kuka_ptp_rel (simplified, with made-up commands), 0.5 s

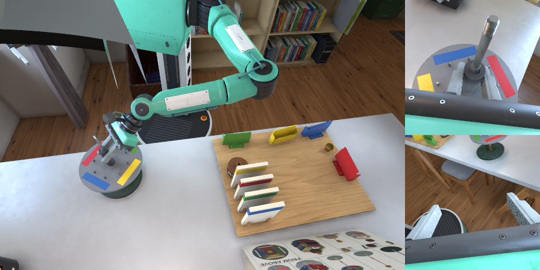R joints -17 52 44 129 -64 86 -38, 383 -367 257, 34 79 -51, 91 -41 -4, 110. L joints 85 38 -95 103 -131 38 45, 697 49 171, 62 -51 -59, -64 -77 -1, 26. Torso joints 556. Base. Camera 981 427 790, -58 -12 -80, -25 97 3

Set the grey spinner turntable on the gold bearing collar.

R: PTP_REL {A1 -0.04, A2 -0.06, A3 0.07, A4 0.03, A5 0.00, A6 0.04, A7 -0.02}
L: PTP_REL {A1 -6.31, A2 -0.95, A3 -0.79, A4 -2.59, A5 -8.09, A6 -3.33, A7 2.88}
L: GRIP(16.7)
